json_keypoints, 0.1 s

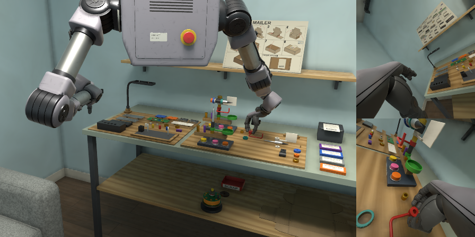R 523 -510 809, -4 9 -99, 94 34 0, 26, tips 15 26 124, 22 67 125, 5 67 125, -11 40 66, -27 37 59. L 339 310 1030, 50 0 -86, -86 0 -50, 96, tips 15 12 123, 26 -105 124, 5 -106 125, -16 -106 122, -40 -102 103. Base. Camera -1011 89 1377, 95 -12 -30, -12 -99 2
{"right": {"points": [527.5, -520.9, 927.9, 501.5, -517.4, 808.6, 545.0, -501.9, 808.5], "thumb": [15.2, 26.0, 124.3], "index": [22.3, 67.4, 125.4], "middle": [5.0, 67.0, 125.3], "ring": [-11.3, 39.7, 65.7], "little": [-27.0, 37.5, 59.4]}, "left": {"points": [278.7, 309.5, 1133.8, 289.0, 309.9, 1000.9, 389.2, 309.8, 1059.3], "thumb": [15.1, 12.0, 123.1], "index": [25.9, -105.5, 124.4], "middle": [5.0, -106.2, 125.3], "ring": [-16.1, -106.3, 121.7], "little": [-39.7, -102.1, 103.2]}, "base": [0.0, 0.0, 0.000]}

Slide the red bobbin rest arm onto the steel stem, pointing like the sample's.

{"right": {"points": [527.5, -520.9, 927.9, 505.3, -516.1, 808.6, 541.1, -503.3, 808.5], "thumb": [15.2, 30.0, 124.3], "index": [22.3, 62.4, 125.4], "middle": [5.0, 62.0, 125.3], "ring": [-11.5, 40.1, 65.0], "little": [-27.2, 37.4, 59.5]}, "left": {"thumb": [15.0, 12.0, 123.1], "little": [-39.7, -102.0, 103.2]}, "base": [0.2, 0.1, 0.000]}
